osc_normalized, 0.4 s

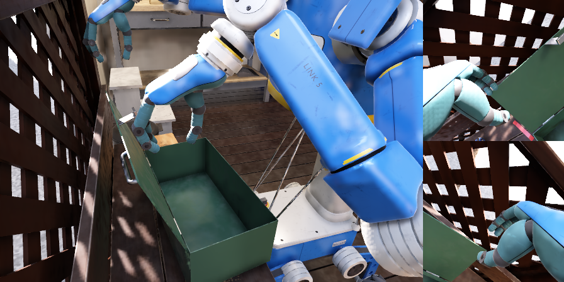R 561 -113 467, -2 3 -100, 100 5 -2, 45, tips 15 17 125, 21 76 126, 4 78 125. L 471 222 410, 4 -9 -100, -100 -5 -3, 45, tips 15 -17 124, 21 -77 125, 4 -77 125. Camera 518 596 628, -25 -82 -51, -96 27 2

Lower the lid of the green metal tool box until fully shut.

[-0.138, 0.150, -0.100, 0.041, 0.024, 0.051, 0.30, -0.003, 0.016, -0.002, 0.000, -0.025, -0.005, 0.000, -0.047, -0.003, 0.140, 0.018, 0.035, -0.089, -0.042, 0.057, 0.24, 0.000, -0.033, 0.000, 0.000, 0.010, 0.000, 0.000, 0.023, 0.000]
